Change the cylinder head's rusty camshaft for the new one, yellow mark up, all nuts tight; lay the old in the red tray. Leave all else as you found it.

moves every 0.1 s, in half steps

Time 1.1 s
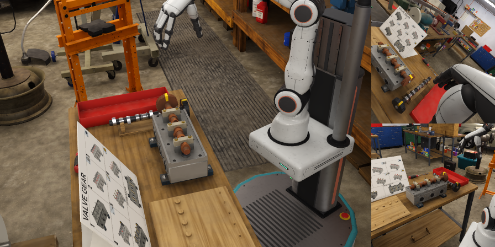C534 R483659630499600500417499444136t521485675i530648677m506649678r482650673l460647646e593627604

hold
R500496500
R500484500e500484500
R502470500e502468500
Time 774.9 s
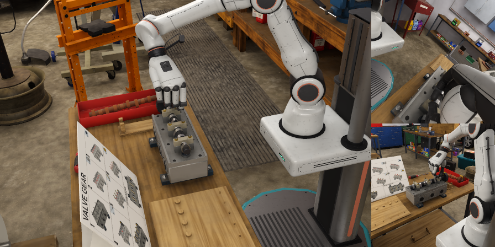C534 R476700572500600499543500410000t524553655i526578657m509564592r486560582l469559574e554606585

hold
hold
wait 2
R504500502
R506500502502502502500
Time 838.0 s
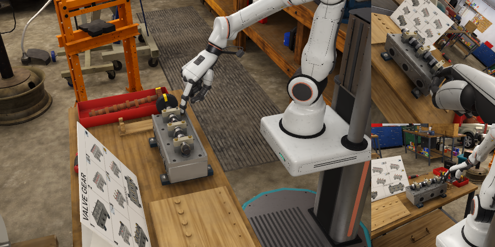C534 R498710596499600499414499448000t546611634i541656673m508557591r486553583l469553577e602597573

R504502488
R504502486i501498500
R504502486i501499500
R504500488i501499500
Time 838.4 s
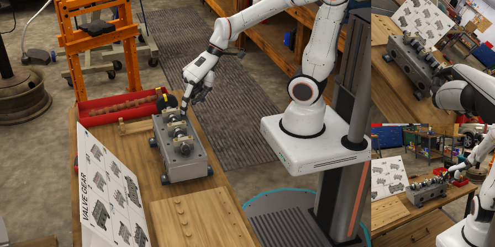C534 R498710593499600499414499448000t546611634i542656672m508557591r486553583l469553577e605598573

R504500488
R504500488
R502500488i499499500
R502500488i499500500
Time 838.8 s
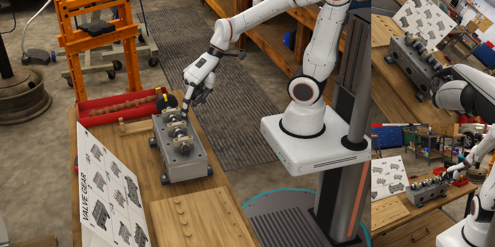C534 R499710590500600500414500448000t546611634i541655673m508557591r486553583l469553577e606598572

R504500488i499501500
R504500490
hold
hold
hold
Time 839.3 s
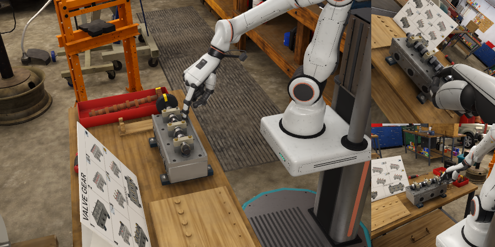C534 R500710589500600500414500448000t546611634i541656673m508557591r486553583l469553577e608598572

R500492500500500502500
R500486500
R502476500
R502470502
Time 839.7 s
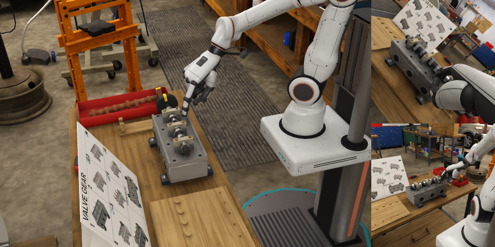C534 R500706589499600500414499448000t546611634i541656673m508557591r486553583l469553577e610599571

R504466502
R506466502
R508466502
R506472502
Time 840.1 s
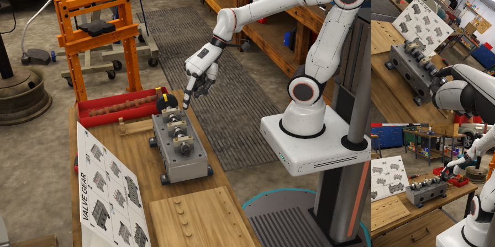C534 R501699589499600500414499448000t546611634i541656673m508557591r486553583l469553577e614600568

R504484502
hold
hold
hold
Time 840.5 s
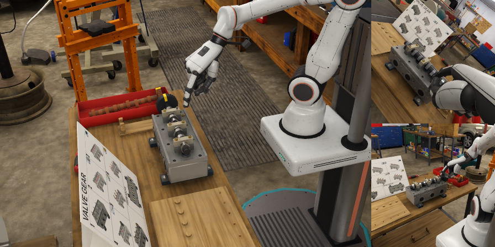C534 R502698589499600500414499448000t546611634i541656673m508557591r486553583l469553577e615600568

R494502516500498500500
R490504532
R486506542
R486508542
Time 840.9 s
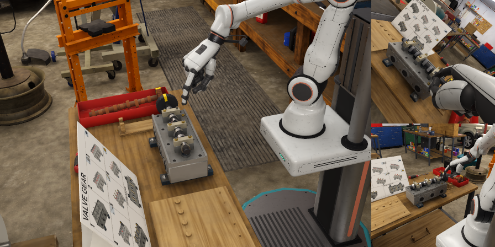C534 R499699596499600500415499447000t546611634i541656673m508557591r486553583l469553577e610599569

R486518534
R488526524
R492528514
R496522506
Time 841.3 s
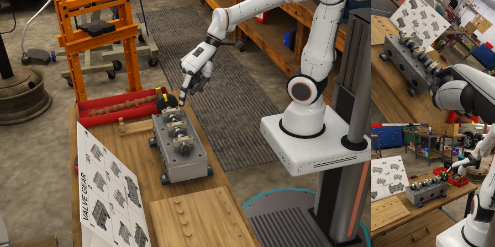C534 R497704601499600499415499447000t546611634i541656673m508557591r486553583l469553577e602597573

R498512500
hold
hold
hold
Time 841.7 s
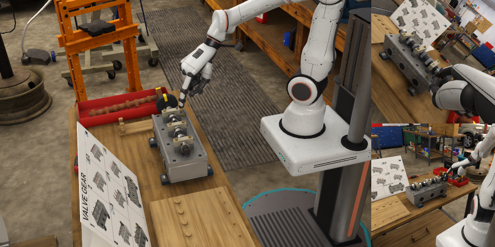C534 R497705601499600500415499447000t546611634i541656673m508557591r486553583l469553577e602597573

R502502492
R504504484
R504504480
R502504480
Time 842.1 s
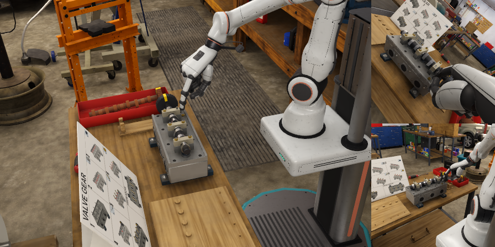C534 R497706597499600500415499448000t546611634i541656673m508557591r486553583l469553577e603598573

R502506482
R504508488
R502508494
R500508498
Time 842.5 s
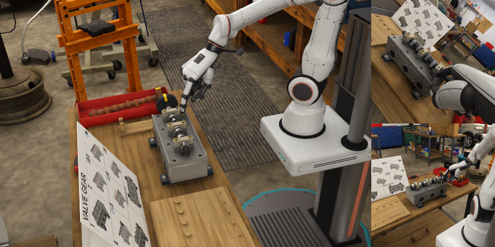C534 R498707595499600500415499448000t546611634i541656673m508557591r486553583l469553577e604598573

hold
hold
hold
R500500500
R500502500
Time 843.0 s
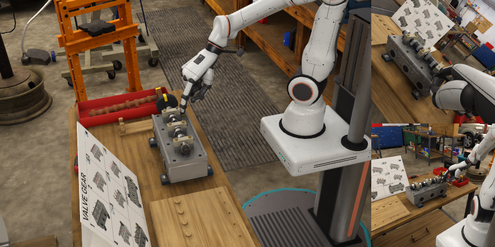C534 R497708595499600500415499448000t546611634i541656673m508557591r486553583l469553577e604598573

hold
R500502500
R500502500
R502504500
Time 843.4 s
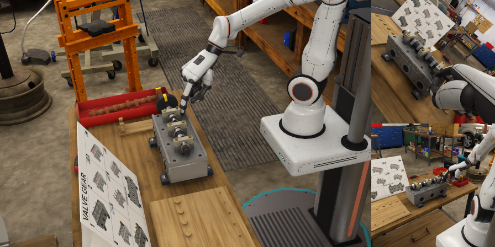C534 R497709595499600500415499447000t546611634i541656673m508557591r486553583l469553577e604598573

hold
R500502500
R500502500
R500502500
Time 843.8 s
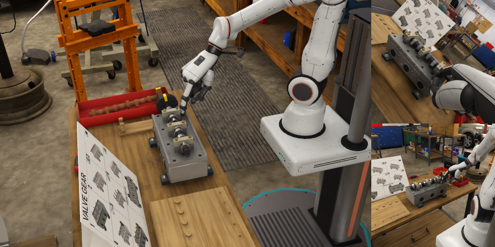C534 R498709595499600500415499447000t546611634i541656673m508557591r486553583l469553577e603598573

R500502500
hold
Ri500500499
hold
hold
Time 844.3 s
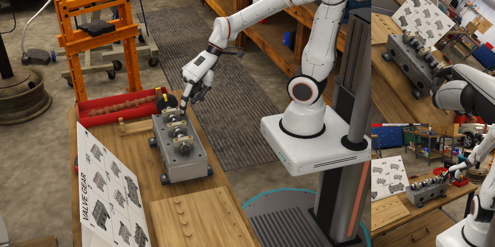C534 R498710595499600500415499447000t546611634i541656672m508557591r486553583l469553577e603598573

hold
Ri500499501
R500502498
R502502496
R504500494
R504500492
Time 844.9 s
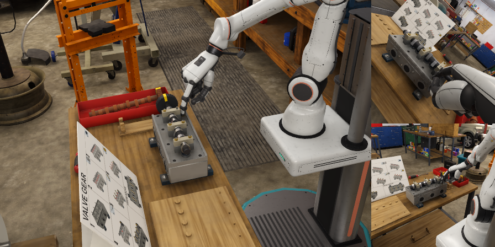C534 R498710594499600500415499448000t546611634i540656672m508557591r486553583l469553577e604598573

R502502490
R502500492i501500500
R502500492
R502500492
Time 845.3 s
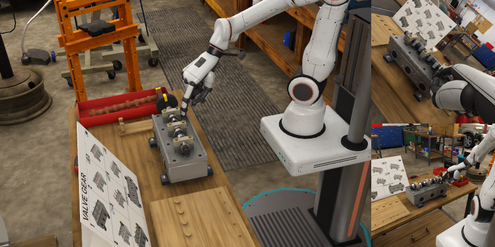C534 R498710592499600500415499448000t546611634i541656672m508557591r486553583l469553577e605598572

R502500492
R502500492
R504500492
R504500492
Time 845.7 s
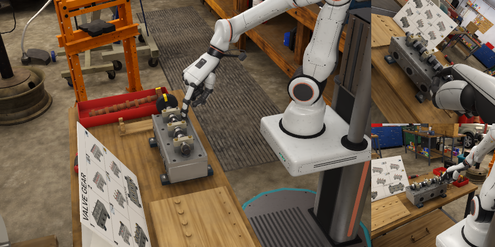C534 R499710590499600500415499447000t546611634i541656672m508557591r486553583l469553577e606598572

R502500494
hold
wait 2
R500492500
R500484500498502500500
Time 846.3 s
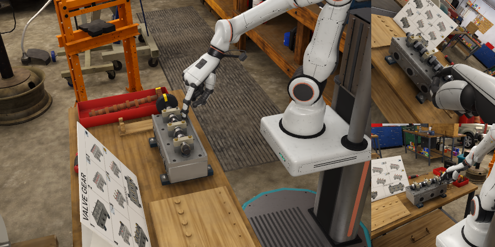C534 R499710590499600500415499447000t546611634i541656672m508557591r486553583l469553577e607598572

R502472502
R502464504
R504454504
R502448506500500498500
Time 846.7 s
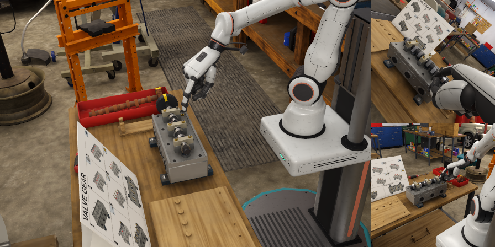C534 R500702590499600499414498448000t546611634i541656672m508557591r486553583l469553577e611599570

R494446506
R484450504
R480456502
R480466502
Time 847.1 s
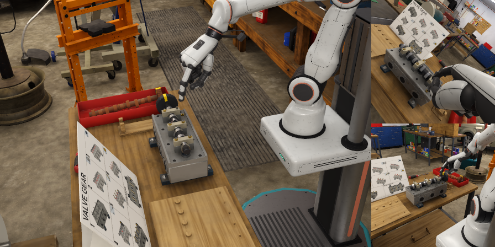C534 R497691591499600499414499448000t546611634i541656672m508557591r486553583l469553577e612599569

R488480502
hold
hold
hold
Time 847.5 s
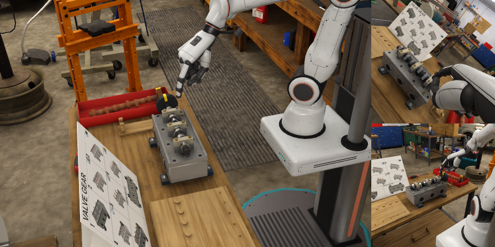C534 R495688591500600499414499448000t546611634i541656672m508557591r486553583l469553577e611599570

R502512512
R504524524
R506532532
R506534532
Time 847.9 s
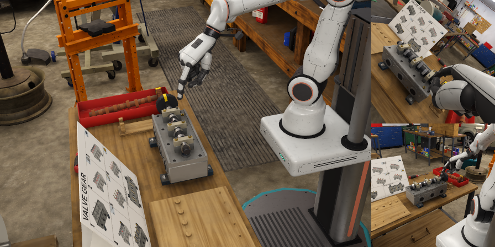C534 R496694596500600499414499448000t546611634i541656672m508557591r486553583l469553577e608598570

R504540528
R502544520502500500500
R500546510
R498544504
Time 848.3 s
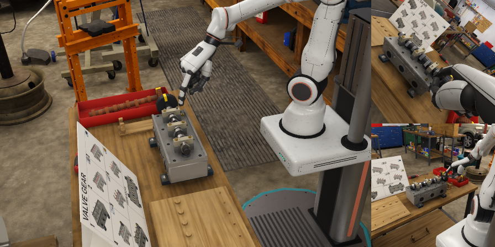C534 R496703600500600499415499448000t546611634i541656672m508557591r486553583l469553577e603598573

R498536500
R498528500
R500518500
R500512500
